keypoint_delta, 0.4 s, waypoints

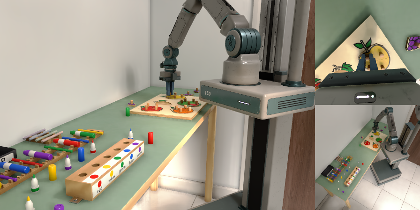R 69 331 1632, -1 100 0, 83 0 56, 11. Base. Camera 369, 0 24 97, 100 -1 0

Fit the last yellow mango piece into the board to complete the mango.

R500507499509500507491500495
